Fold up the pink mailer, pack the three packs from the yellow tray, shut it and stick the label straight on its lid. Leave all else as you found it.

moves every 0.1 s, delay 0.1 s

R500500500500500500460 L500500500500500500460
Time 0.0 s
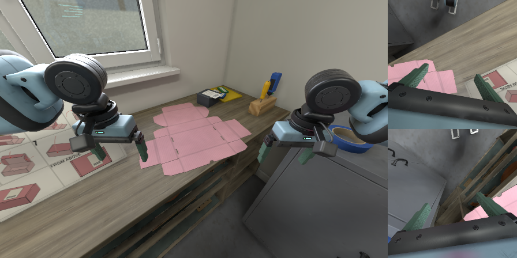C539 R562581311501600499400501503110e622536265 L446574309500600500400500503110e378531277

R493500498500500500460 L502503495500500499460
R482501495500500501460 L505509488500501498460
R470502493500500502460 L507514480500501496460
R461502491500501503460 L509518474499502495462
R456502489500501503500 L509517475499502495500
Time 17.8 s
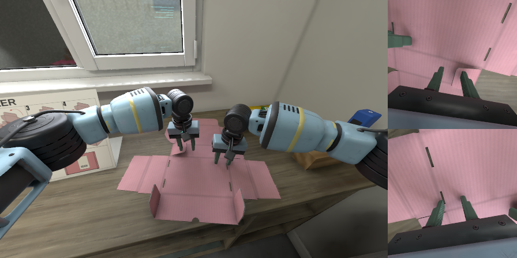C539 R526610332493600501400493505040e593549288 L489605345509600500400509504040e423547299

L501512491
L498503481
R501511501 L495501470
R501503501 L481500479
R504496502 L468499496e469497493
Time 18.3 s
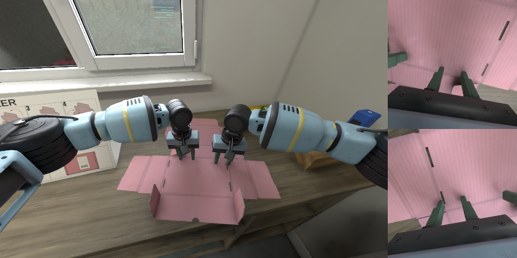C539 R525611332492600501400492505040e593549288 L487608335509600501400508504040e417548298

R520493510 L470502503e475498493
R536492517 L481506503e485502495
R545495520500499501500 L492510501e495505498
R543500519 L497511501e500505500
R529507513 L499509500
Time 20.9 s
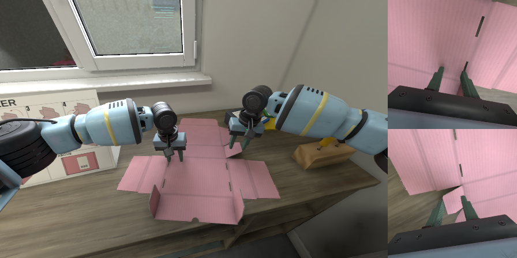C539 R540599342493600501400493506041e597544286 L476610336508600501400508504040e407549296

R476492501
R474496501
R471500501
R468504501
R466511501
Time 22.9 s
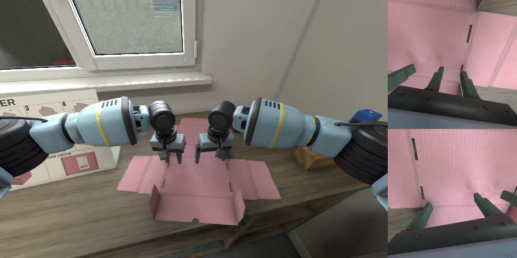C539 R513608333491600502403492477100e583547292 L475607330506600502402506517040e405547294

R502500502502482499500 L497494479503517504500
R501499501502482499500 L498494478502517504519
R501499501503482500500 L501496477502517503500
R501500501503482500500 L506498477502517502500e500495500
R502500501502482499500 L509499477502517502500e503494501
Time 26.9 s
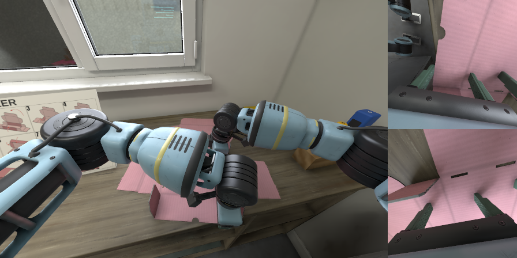C539 R516611336489599503494502400099e586550291 L516611292500599512506488599081e442545299

L501492511e499490500
L501490510502499499460
L500489503502499499460
L500489497501499500460
L500488504501499500473
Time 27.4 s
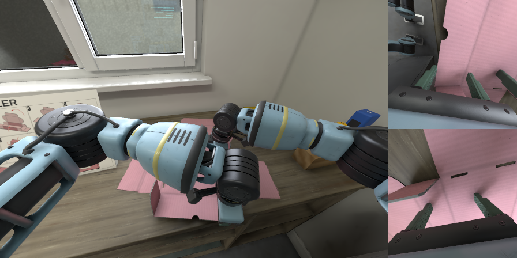C539 R517611336489599503494502400099e586550292 L516607290501599511506489599063e442543300

L501487513
L502484524501499499500
L502485527500499499500
L502492523
L501500512501500500500
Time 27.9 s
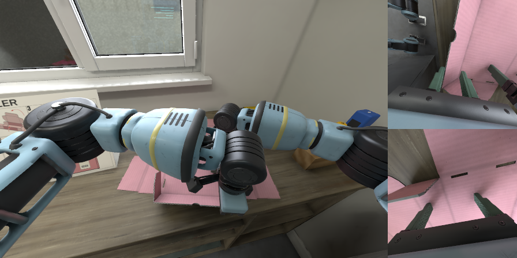C539 R517611336489599503494502400099e585550291 L516598293500600508506492600036e441539300

L500501505
hold
L500501504501500499488
L500499508499499498500
L499497512497499496475
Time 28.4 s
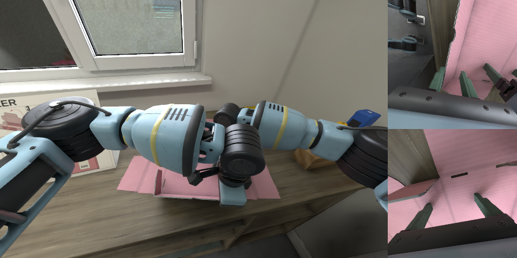C539 R516611335489599502494502400100e585550291 L516598295501600508506492600035e440539299

L496500515495499496500
L491506515495500496500
L486517509496500497500
L482528502498500499500e481513500
L482530499
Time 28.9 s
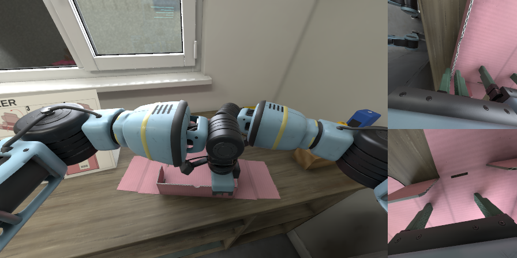C539 R516611335489599502494502400100e585550291 L513600300507600501505499600010e433543300

L485525501499500500489
L491517502
R500516500 L495511501
R501502500
R500487502504500499503e505488499 L496512502
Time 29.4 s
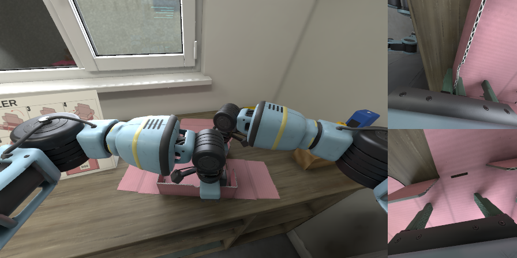C539 R516611336489599503494502400099e585550291 L508608300508600500505499600002e427548300

R499484510503497499500 L498511505499497501500
R498489520501494499500 L501511509500494501500
R496496529499491498500 L505511515500490501500
R497497536498490497500 L510511520501486501500
R500498537498489497500 L512511521501486501500
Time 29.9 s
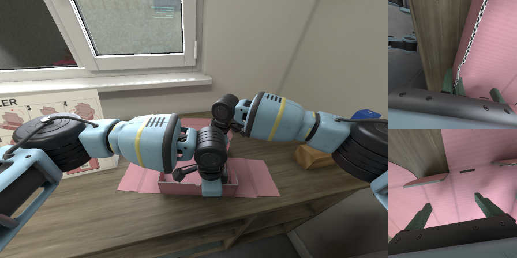C539 R516605343491600503503503400102e580546293 L509608302508600499500501600002e429548300

R505498535498490498500 L511511518501487501500
R517500528499493499500 L509511515501488501500
R527502519500497499500 L507511512500491501500
R527503512500499499500 L504513508500494501500
R519503508 L502515505
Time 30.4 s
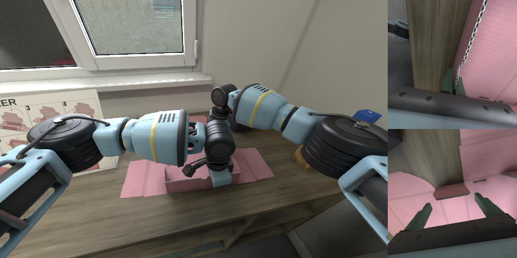C539 R522604358495600499518500402102e568547295 L514608308508600501483501599002e434548300

R510503505
hold
hold
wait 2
R501502502
R502503503
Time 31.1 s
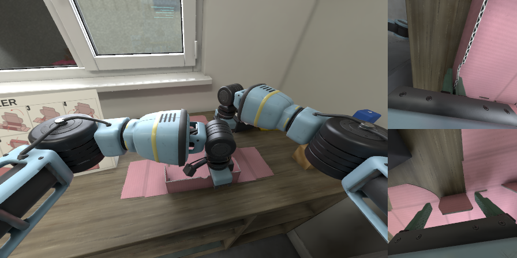C539 R527604360495600499518500402102e570547295 L515608309508600501482500598002e435548300

R502504503
hold
R500502502
hold
hold
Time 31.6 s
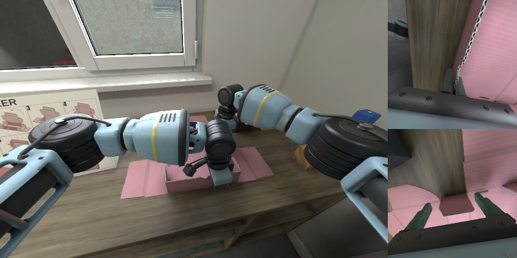C539 R527605360495600499518500402102e569547295 L515608309508600501482500598002e435548300

R503501495500502500500e512496498
R507501485500504500500e526495496
R507500483499504501500e526497495
R504499488
R502497493499500500500
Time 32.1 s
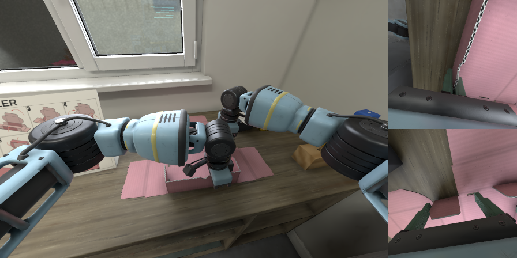C539 R529605354495600500513500401103e577546294 L514608309508600501482500598002e434549300

R502496492497500499500
R503494490495500499500
R503493488494499499500
R503493486493499499500
R504493484493499499500
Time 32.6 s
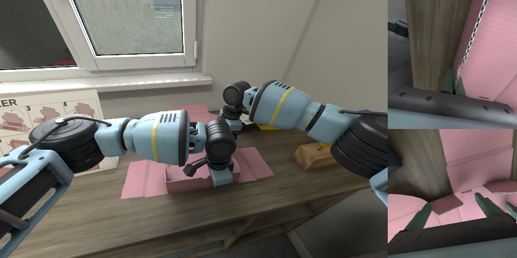C539 R530599351495600497513498401104e581544293 L515608309508600501482501598002e435548300

R504494481492499499500
R504495480491499499500
R505498479
R505501478494500499500e512496496
R505504478e512498496
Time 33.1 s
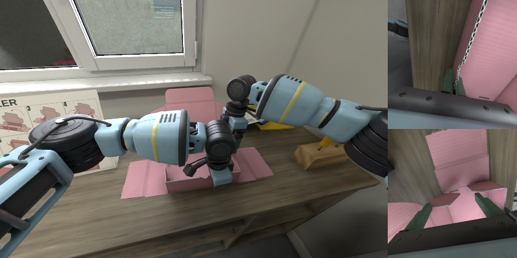C539 R531593342496600492514492401103e585541292 L515608309508600501482500598002e435548300

R505507479496499499489
R505510481497499499500
R504512484499500500480
R503514490503501501500
R502514496506501501490 L501515504500497501518
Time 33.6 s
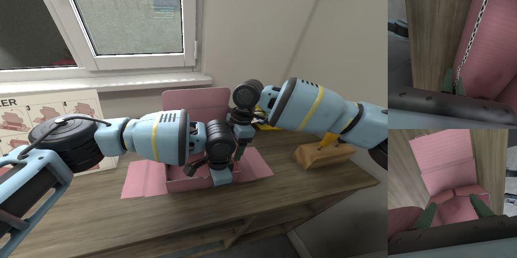C539 R532594333495600494514494401081e594540288 L515608309508600501482500598002e435548300

R501516496504500500500 L499513503500498501500
R501518495 L496510501500501501522
R500519494 L496485500e497487501
L497463501500501501515e496475500
L498449501500501500500e496470499
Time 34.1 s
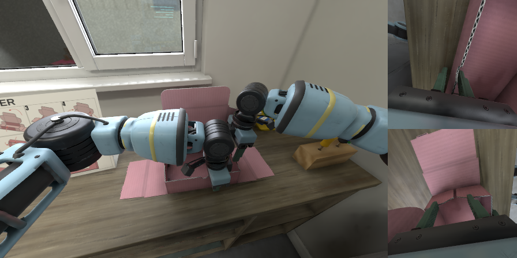C539 R532594332494600501513502401069e598541286 L513605309507600501484500599032e434547299

L496448501500502500500
L483463503500507501500
L468480506500514502500
L458492508500517502500
L456497508500518502500
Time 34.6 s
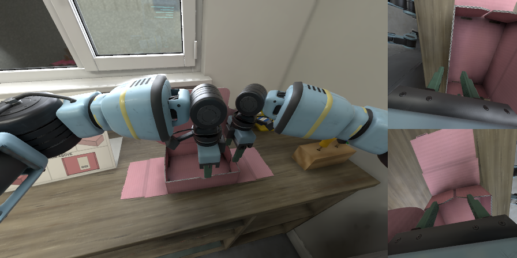C539 R532595332494600501513502401069e597541286 L503586310506600501499499600040e426537299

L457499508500518502500
L457499508500518502500e462499491
L457499508500518502500e463497489
L457499508500518502500
L458499509500518502500
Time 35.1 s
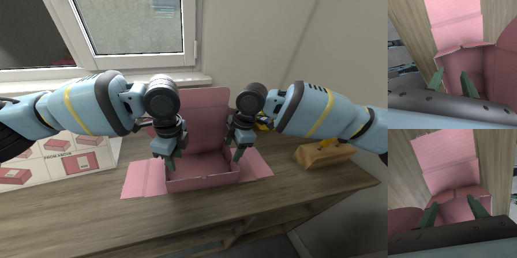C539 R532595332494600501513502401069e597541286 L479585314503600500532499595040e406536295

L457500508501518502500
L461500508501518501500
L466503508501518500500
L472506507501518500500
L478508506501518499500
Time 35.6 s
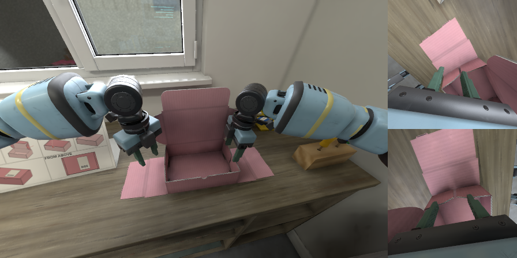C539 R532595332494600501513502401069e597541286 L457586318502600501562498578040e389539287

L481509506501518498500e484503489
L480509506501517498500
L480508506502517498500
L481509506502518498500
L481509506501518498500
